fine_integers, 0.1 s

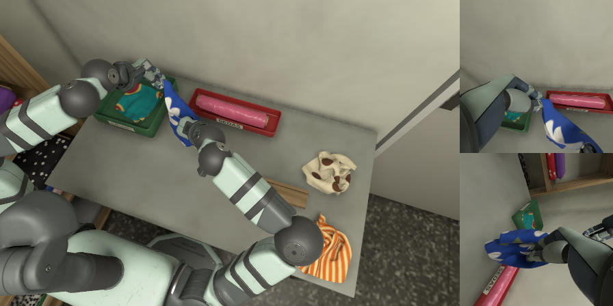R 464 -36 257, 47 -5 -88, 11 99 0, 0, tips 11 34 106, 18 41 105, 1 42 107, -10 38 102. L 527 71 372, 25 -51 -83, -82 -57 10, 0, tips 9 -36 104, 17 -41 105, 3 -42 106, -11 -39 102. Base. Camera 141 -262 957, 39 15 -91, 34 -94 -1
46439,-3558,25726,1421,26492,-416,0,1141,3447,10577,1807,4139,10525,137,4227,10664,-1029,3800,10234,52702,7115,37180,24143,-12174,6647,0,899,-3632,10441,1717,-4134,10519,268,-4223,10557,-1093,-3866,10172,0,0,0

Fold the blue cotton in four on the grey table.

46220,-4829,26564,404,26584,-61,0,1487,5818,9693,1646,2993,10072,371,3363,10231,-1029,3792,10234,52044,7640,36667,23933,-13784,5824,0,1485,-5501,9660,1601,-2866,9968,354,-3653,10301,-1093,-3859,10172,-4,-5,2
